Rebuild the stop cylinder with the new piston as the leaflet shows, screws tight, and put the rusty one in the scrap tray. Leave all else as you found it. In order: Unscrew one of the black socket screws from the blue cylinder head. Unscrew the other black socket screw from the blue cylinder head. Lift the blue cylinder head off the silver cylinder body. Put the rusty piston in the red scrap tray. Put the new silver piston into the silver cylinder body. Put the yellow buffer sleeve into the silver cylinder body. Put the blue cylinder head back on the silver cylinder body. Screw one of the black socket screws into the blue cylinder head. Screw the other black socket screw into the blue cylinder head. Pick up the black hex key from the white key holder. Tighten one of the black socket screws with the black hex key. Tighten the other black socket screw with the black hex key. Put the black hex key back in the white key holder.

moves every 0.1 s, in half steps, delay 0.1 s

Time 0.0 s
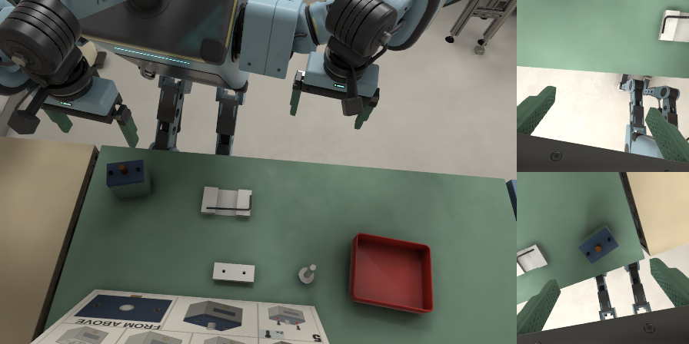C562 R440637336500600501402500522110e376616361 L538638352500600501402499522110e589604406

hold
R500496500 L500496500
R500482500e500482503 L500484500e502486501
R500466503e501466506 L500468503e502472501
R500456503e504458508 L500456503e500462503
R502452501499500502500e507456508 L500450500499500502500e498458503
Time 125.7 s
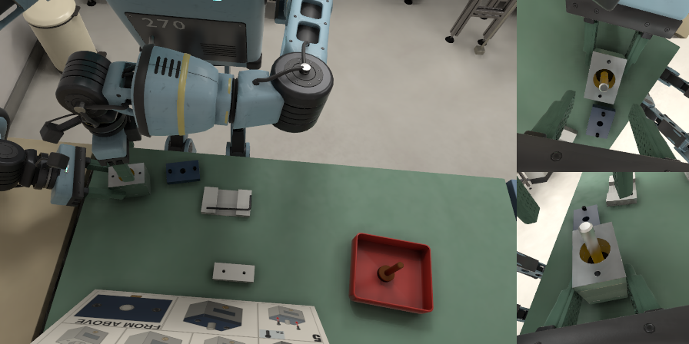C562 R439680334581558514517501401048e344640384 L447658338500600499483501598066e522612344

L593510530
L585522527
L555546518502500500500e560524504
L526566509e528530503
L508560504
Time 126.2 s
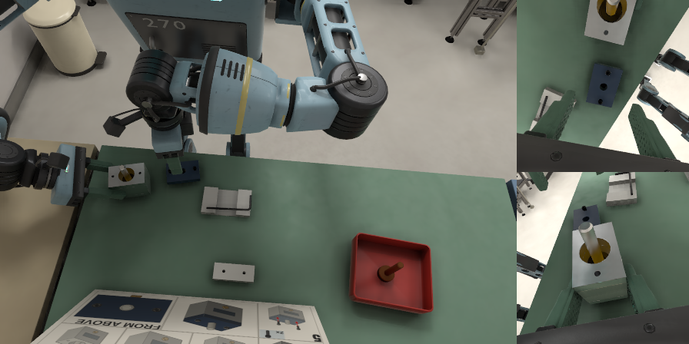C562 R439680334580558514517501401048e343640384 L467665345500600500483500598066e544616344

L502542500
L500522500
hold
hold
L500514500500502500500
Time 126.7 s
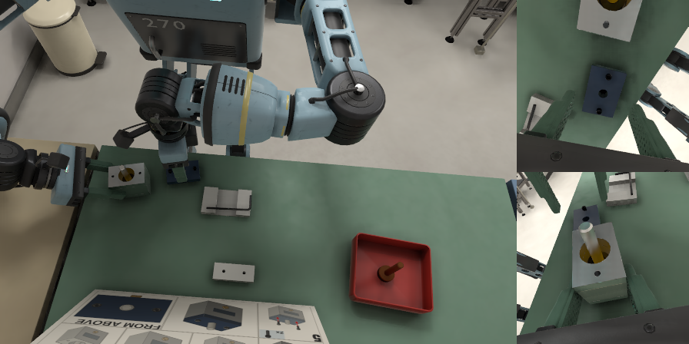C562 R439680334580558514517501401048e344640384 L468673345500600500483500598066e545621344

L500528500
L500536500498502500500
L500536500
L500530500
L500520500
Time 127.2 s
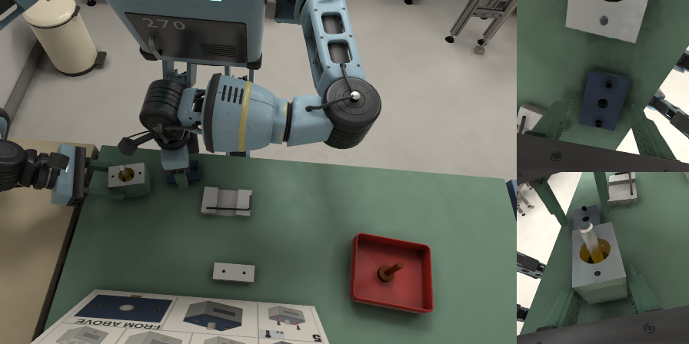C562 R439680334580558514517501401048e344640384 L468681345500600500484500599066e545625344

L500510500
hold
hold
L500500500500500500460
L500500500500500500460
L500500500500500500460
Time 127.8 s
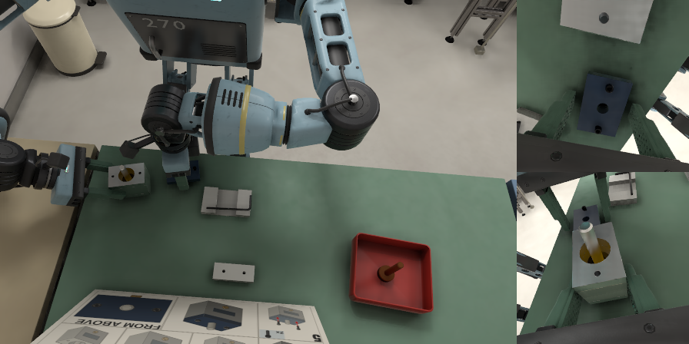C562 R439680334580558514517501401048e344640384 L468683345500600500484500599060e545627344

L500500500500500500460
L500500500500500500490
L500500500500500500490
L500500500500500500490
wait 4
L500478500
L498454500
L498430500
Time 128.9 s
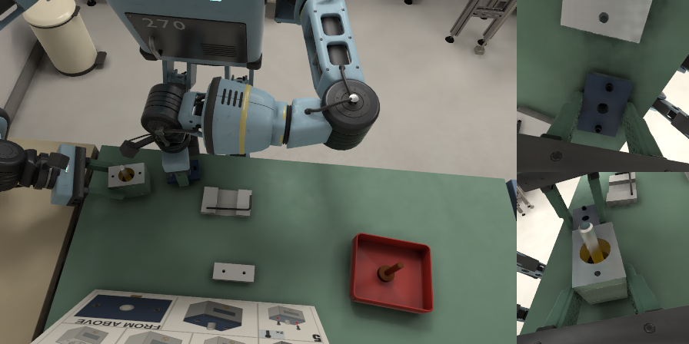C562 R439680334580558514517501401048e344640384 L468681345500600499484500599048e545626344

L498412500e496448498
L494402498e490440500
L482408495e478446499
L454434486
L427464477
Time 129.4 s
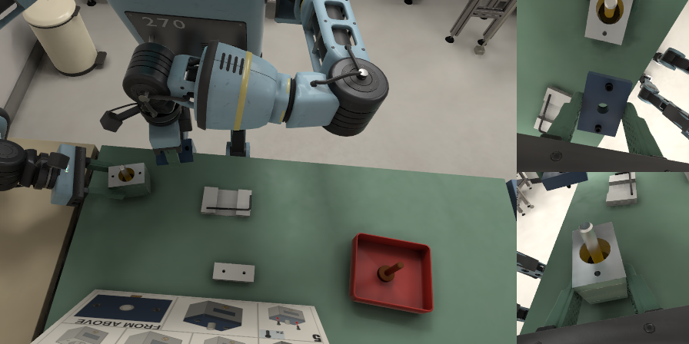C562 R439680334580558514517501401048e344640384 L466658344500600499484501599048e542613344

L413484471500498500500
L415496473500498500500
L429502477
L451506482
L472516489
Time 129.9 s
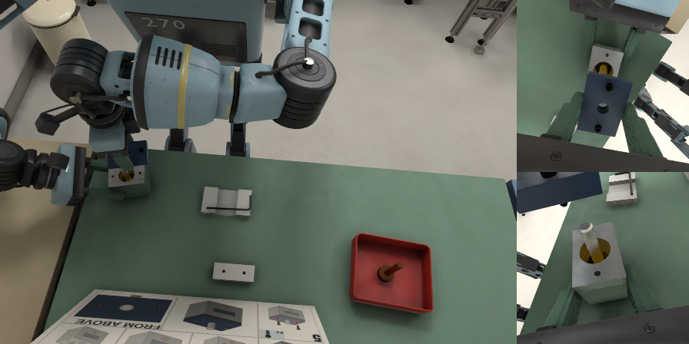C562 R439680334580558514517501401048e344640384 L445653338501600501483499599048e521610344

L490524496
L498516500
hold
L500500500
hold
